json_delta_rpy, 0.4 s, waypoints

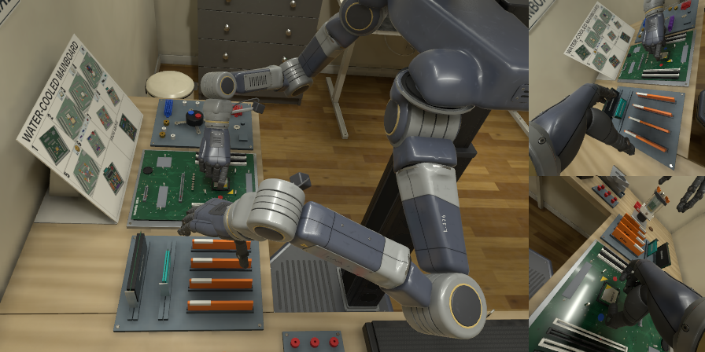R 412 2 38, 0 0 -100, 1 100 0, 31, tips 16 15 107, 16 79 108, 6 43 74, -10 39 65, -21 39 58. L 413 310 192, 0 0 -100, -71 70 0, 96, tips 15 12 123, 21 -106 124, 4 -106 125, -13 -107 122, -28 -104 102. Base. Camera 424 746 825, -12 -69 -72, -99 6 10

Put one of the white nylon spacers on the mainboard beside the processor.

{"right": {"position": {"x": 0.1, "y": 0.0, "z": 22.7}, "rotation": {"roll": 0.0, "pitch": 0.2, "yaw": 0.0}, "thumb": {"thumb_x": -0.8, "thumb_y": 0.1, "thumb_z": 0.6}, "index": {"index_x": -0.1, "index_y": -0.1, "index_z": 0.0}, "middle": {"middle_x": 0.0, "middle_y": 0.0, "middle_z": 0.2}, "ring": {"ring_x": 0.0, "ring_y": 1.0, "ring_z": 1.0}, "little": {"little_x": 0.5, "little_y": 0.6, "little_z": 0.6}}, "left": {"position": {"x": 0.2, "y": 0.1, "z": -0.1}, "rotation": {"roll": 0.0, "pitch": 0.1, "yaw": 0.0}}, "base": {"forward": 0.0, "left": -0.1, "turn_left": 0.0}}
